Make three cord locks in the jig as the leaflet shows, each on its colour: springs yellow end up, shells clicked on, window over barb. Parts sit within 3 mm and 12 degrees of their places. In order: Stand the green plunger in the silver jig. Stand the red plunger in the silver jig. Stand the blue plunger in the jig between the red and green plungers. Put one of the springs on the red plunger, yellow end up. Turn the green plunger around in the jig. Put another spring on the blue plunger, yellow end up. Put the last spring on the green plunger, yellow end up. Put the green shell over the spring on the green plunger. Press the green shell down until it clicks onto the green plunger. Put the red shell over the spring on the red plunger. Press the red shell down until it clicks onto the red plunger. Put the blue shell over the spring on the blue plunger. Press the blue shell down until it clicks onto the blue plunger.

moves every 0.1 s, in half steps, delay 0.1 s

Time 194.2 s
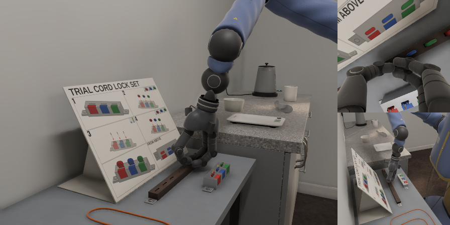C510 R513577454476597509586516549000t500491658i515508659m485508659e578434524

Rt500496501
Rm500502500
Ri500501500
R500498496501500503500
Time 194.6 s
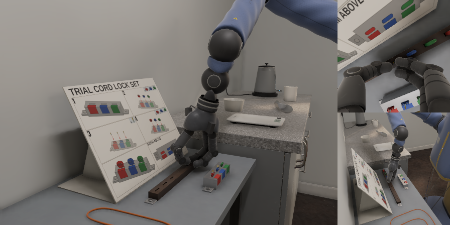C510 R513577454476597509586516549004t500486659i515512660m485513660e578434524

R500498496501502503500
hold
R501500498
hold
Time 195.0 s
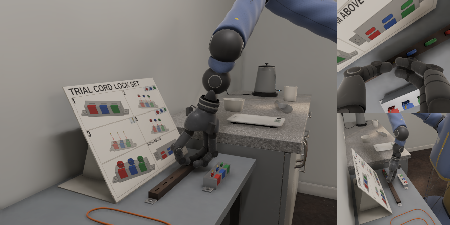C510 R513577453475596510586517548005t500486659i515513660m485513660e578434524

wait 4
Rt500505500i500495500m500495500
hold
Rt500505500i500495500m500495500
Rt500501499i500499499m500499499
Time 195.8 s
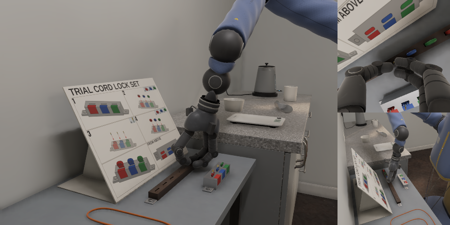C510 R513577454475596510586517548000t500489659i515510660m485510660e578434524

Rt500501499i500499499m500499499
Rt500501499i500499499m500499499
hold
hold
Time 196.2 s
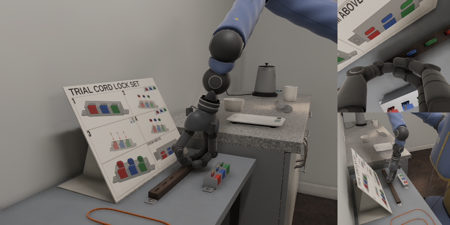C510 R513577454475596510586517548000t500491658i515508659m485508659e578434524

hold
Rt500498500i500502500m500502500
Rt500495501i500505501m500505501
Rt500494501i500505501m500505501
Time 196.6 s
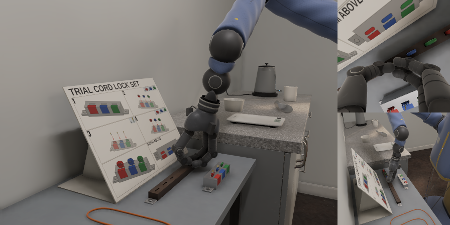C510 R513577454475596510586517548000t500491658i515508659m485508659e578434524

hold
Rt500498500i500502500m500502500
R499496497
R499496497498498499500
